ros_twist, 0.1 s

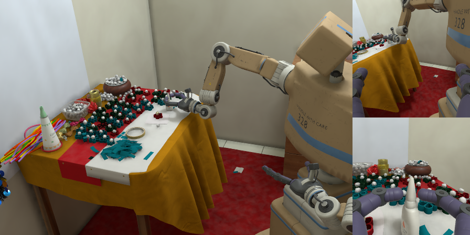R 415 -682 77, 51 -85 10, -86 -52 -1, 19, tips 0 -19 130, 0 16 131. L 304 106 131, -16 -99 -7, -98 16 -13, 126, tips 0 75 146, 0 -74 147. Camera 945 878 869, -30 -82 -49, -92 38 -8

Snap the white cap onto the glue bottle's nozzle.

right_twist: {linear: {x: 0.000, y: 0.000, z: 0.000}, angular: {x: 0.00, y: 0.00, z: 0.00}}
right_gripper: {position: 0.021}
right_thumb: {thumb_x: 0.000, thumb_y: 0.000, thumb_z: 0.000}
right_index: {index_x: 0.000, index_y: 0.000, index_z: 0.000}
left_twist: {linear: {x: 0.000, y: 0.000, z: 0.000}, angular: {x: 0.00, y: 0.00, z: 0.00}}
left_gripper: {position: 0.126}
left_thumb: {thumb_x: 0.000, thumb_y: 0.000, thumb_z: 0.000}
left_index: {index_x: 0.000, index_y: 0.000, index_z: 0.000}
